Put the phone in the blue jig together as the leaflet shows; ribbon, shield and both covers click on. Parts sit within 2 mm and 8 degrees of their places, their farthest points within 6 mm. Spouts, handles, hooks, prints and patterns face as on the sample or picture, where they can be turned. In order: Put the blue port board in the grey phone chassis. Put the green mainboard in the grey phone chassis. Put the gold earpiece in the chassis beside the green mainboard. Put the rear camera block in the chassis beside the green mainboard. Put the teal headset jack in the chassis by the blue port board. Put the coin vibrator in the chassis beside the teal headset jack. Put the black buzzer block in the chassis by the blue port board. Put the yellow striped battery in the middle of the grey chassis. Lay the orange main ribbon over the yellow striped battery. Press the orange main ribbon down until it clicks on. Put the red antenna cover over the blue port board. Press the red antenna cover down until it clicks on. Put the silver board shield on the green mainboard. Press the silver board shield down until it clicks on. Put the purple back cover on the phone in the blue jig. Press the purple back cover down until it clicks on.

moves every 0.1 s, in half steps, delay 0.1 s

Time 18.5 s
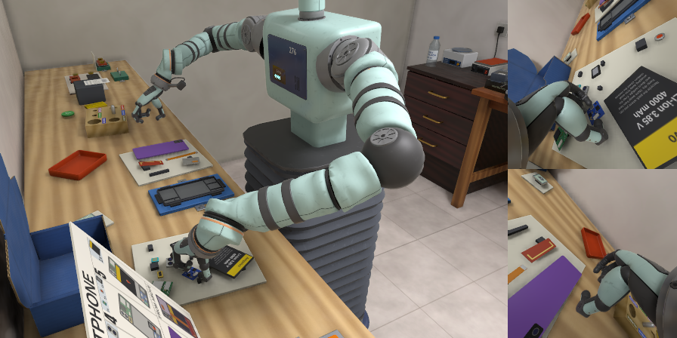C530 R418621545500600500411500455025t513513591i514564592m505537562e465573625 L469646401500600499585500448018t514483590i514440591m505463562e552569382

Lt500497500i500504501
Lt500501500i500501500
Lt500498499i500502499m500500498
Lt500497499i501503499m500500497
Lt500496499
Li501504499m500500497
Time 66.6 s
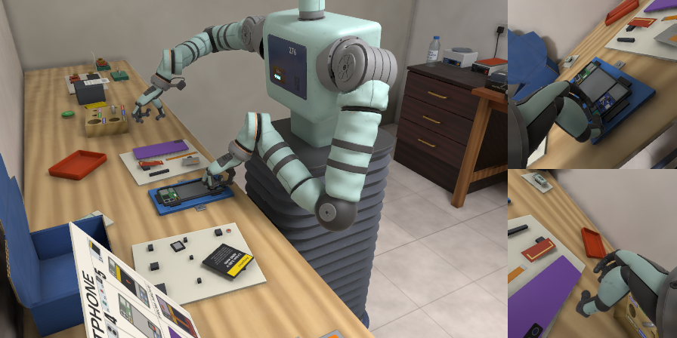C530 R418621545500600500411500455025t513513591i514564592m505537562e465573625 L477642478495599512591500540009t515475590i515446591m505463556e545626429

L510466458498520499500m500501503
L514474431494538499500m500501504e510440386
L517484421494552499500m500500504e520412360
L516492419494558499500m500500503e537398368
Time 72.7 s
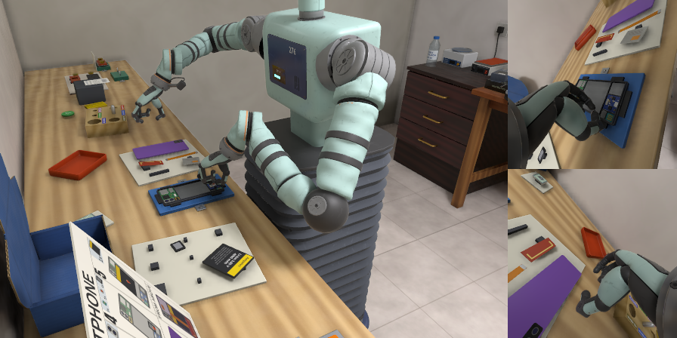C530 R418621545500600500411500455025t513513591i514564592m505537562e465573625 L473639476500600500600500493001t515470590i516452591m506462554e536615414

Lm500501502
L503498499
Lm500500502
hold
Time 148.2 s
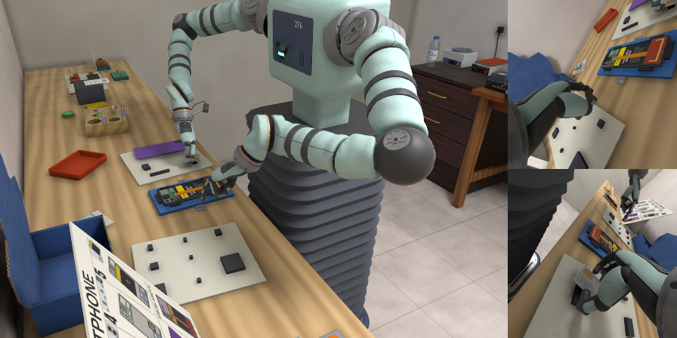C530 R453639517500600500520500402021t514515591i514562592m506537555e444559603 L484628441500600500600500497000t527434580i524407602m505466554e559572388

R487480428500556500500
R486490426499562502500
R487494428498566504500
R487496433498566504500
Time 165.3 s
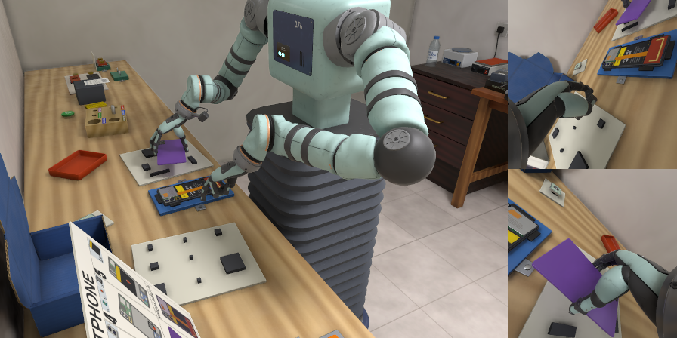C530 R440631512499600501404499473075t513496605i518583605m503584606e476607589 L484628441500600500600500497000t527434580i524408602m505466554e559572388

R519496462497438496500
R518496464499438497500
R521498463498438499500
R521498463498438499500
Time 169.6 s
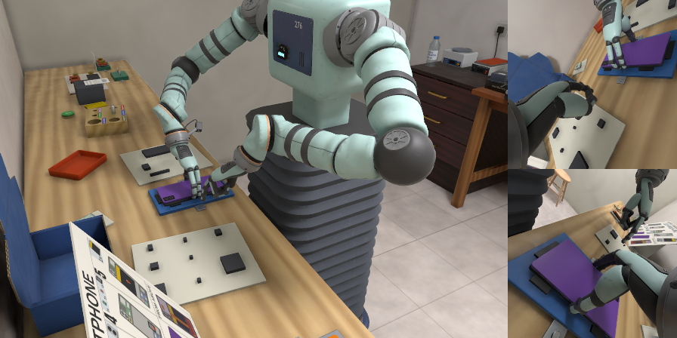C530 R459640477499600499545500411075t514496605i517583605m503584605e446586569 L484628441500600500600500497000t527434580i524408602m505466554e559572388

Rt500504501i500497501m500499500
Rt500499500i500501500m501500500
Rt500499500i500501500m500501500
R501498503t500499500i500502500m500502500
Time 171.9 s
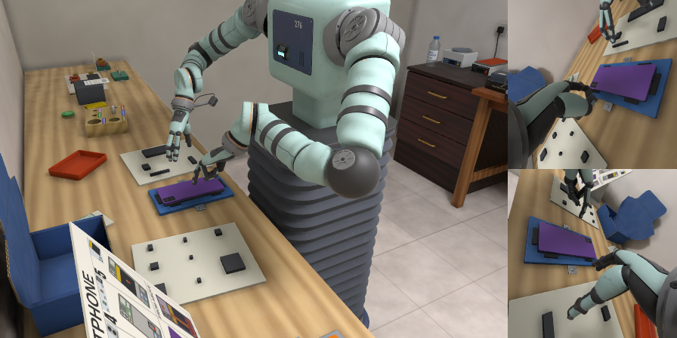C530 R448627508500600500463500407081t513491604i517587605m503587605e457582603 L476628462500600500600500497000t527434580i524408602m505466554e541586399

R487498549500526500500 L483526552e471532544
R488498537502516501500 L492532525e492522525
R496498518502508501500 L498522508e500510509
hold
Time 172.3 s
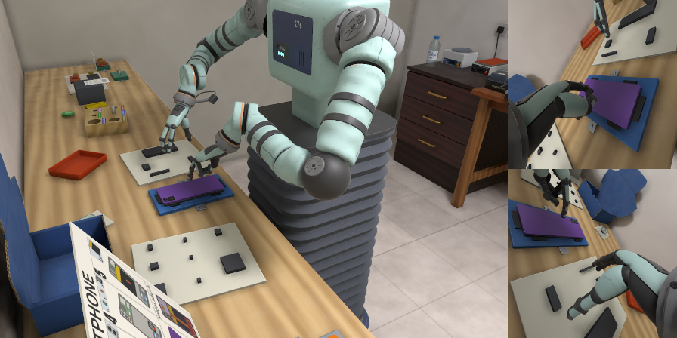C530 R445628519500600500444500417081t513491604i517587605m503587605e462580612 L471634473500600500600500497000t527434580i524408602m505466554e534593409

hold
hold
hold
R502496501
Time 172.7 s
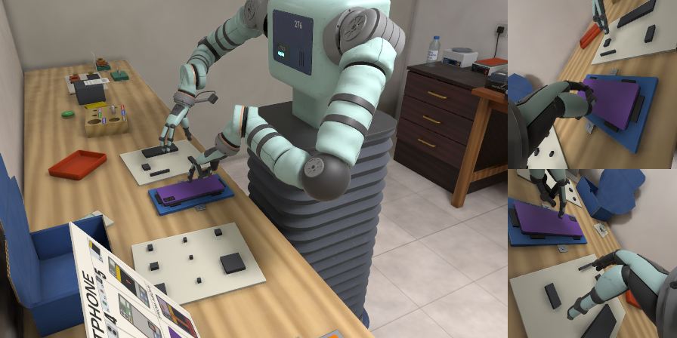C530 R444628519500600500443500418081t513491604i517587605m503587605e463580613 L471635474500600500600500497000t527434580i524408602m505466554e534593409

L503496499
hold
hold
L503508499
L503518499
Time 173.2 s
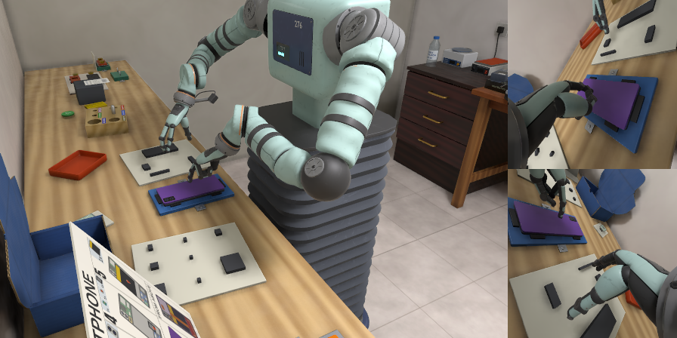C530 R444628519500600500443500418081t513491604i517587605m503587605e463579613 L471635474500600500600500497000t527434580i524408602m505466554e534593409

L504522500
L504522500
L502522501
L503524499
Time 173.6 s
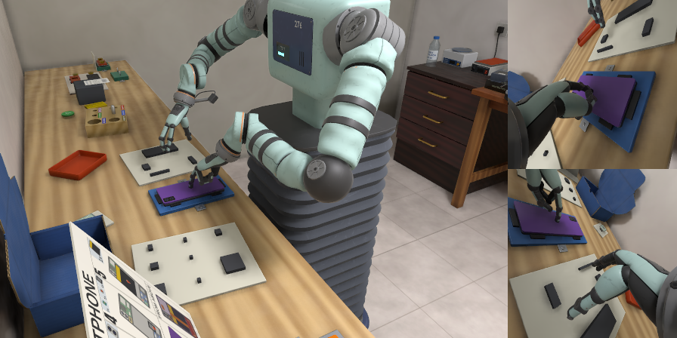C530 R444628519500600500443500418081t513491604i517587605m503587605e463579613 L471639474500600500600500497000t527434580i524408602m505466554e535595410

L501532498
L499538497
L495536497
Li500507503
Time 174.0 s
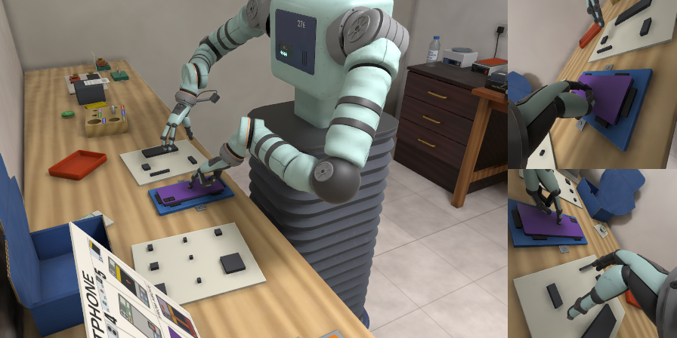C530 R446627519499600500443499418081t513491604i517587605m503587605e463579612 L472641474495600501600505497000t527434580i524402599m505466554e538596410

L492528498i500509504
Li500509504
L493524496i500510504
L493508496i500510505
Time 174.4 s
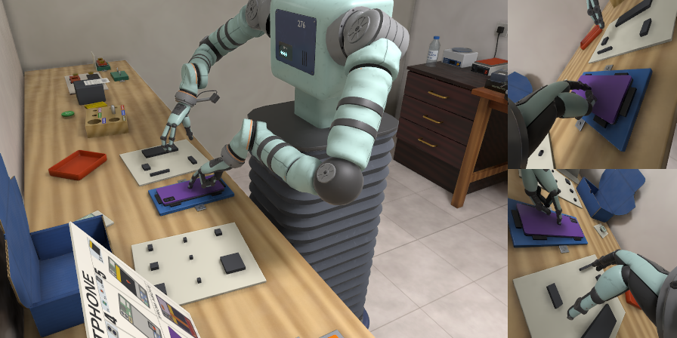C530 R446627519499600500443500418081t513491604i517587605m503587605e462580612 L472642474493600502600507496000t527434580i524402599m505466554e539596410

L495488497i500511505e473488500
R496500500 L498460495i500509504
L504438484i500508502
L518444460i500500499
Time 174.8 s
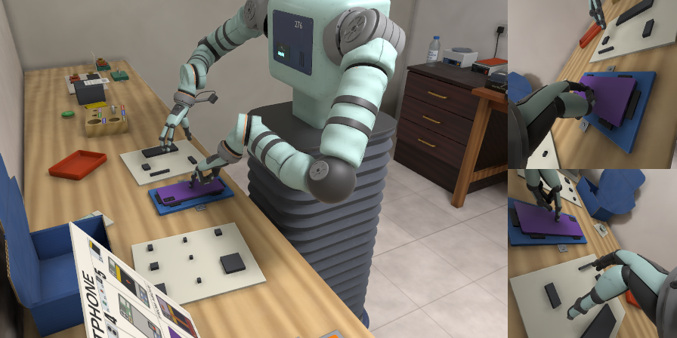C530 R444628519500600500443500418081t513491604i517587605m503587605e462580613 L471638473498600501600502497000t527434580i524411604m505466554e536594409

L530464435i500496498
L536480424i500494498
L533488420e557446444
L531490419e560440447
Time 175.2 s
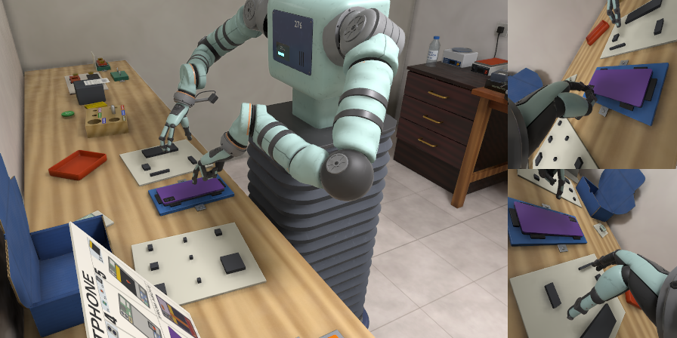C530 R445628519500600500443500418081t513491604i517587605m503587605e463579613 L476629461500600500600500496000t527434580i525410602m505466554e543586399

L529492423500500500500e561440454
L526494435
L521492450
L513494470
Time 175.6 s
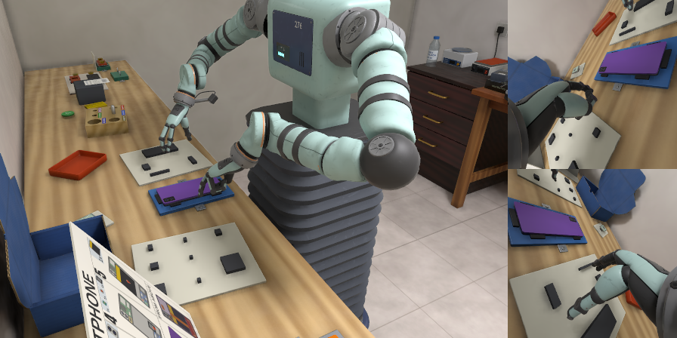C530 R444628519500600500443500418081t513491604i517587605m503587605e462580613 L482628445500600500600500496000t527434580i525408602m505466554e556574389

hold
hold
L501498503
hold
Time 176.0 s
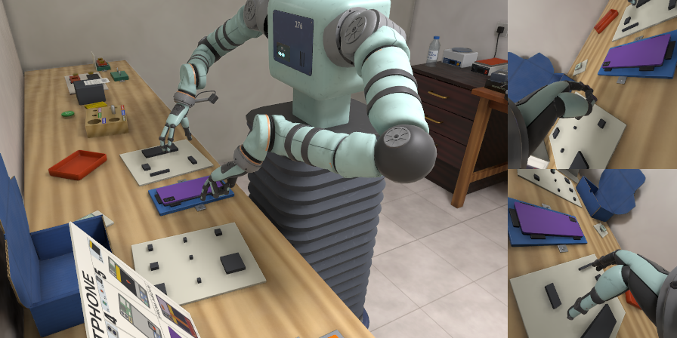C530 R445628519500600500443500418081t513491604i517587605m503587605e462580613 L484628441500600500600500496000t527434580i525408602m505466554e559570387

hold
hold
L502500501
hold
L502498501
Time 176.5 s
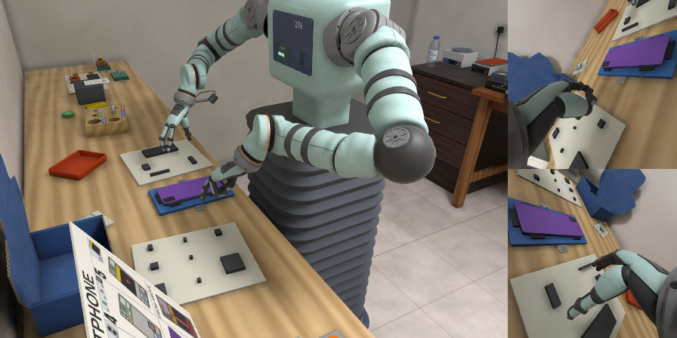C530 R445628519500600500443500418081t513491604i517587605m503587605e462580613 L484628441500600500600500497000t527434580i525408602m505466554e559571387

hold
hold
hold
hold
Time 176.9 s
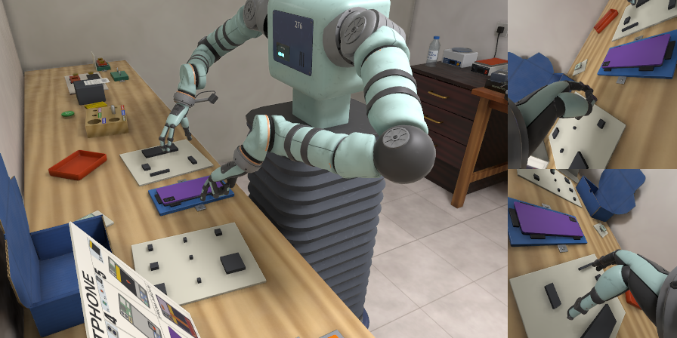C530 R444628519500600500443500418081t513491604i517587605m503587605e462580613 L484628441500600500600500497000t527434580i525408602m505466554e559571387

hold
hold
hold
hold
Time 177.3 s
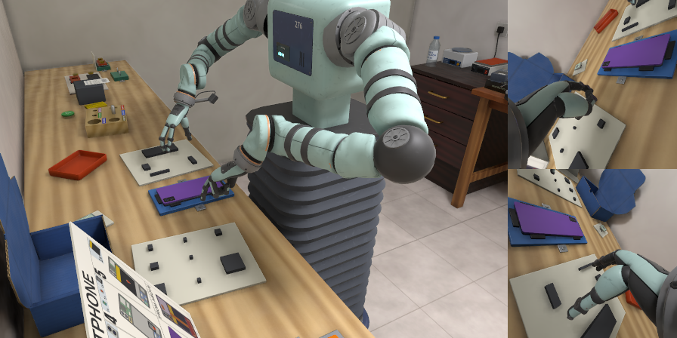C530 R445628519500600500443500418081t513491604i517587605m503587605e462580613 L484628441500600500600500497000t527434580i525408602m505466554e559571387

done
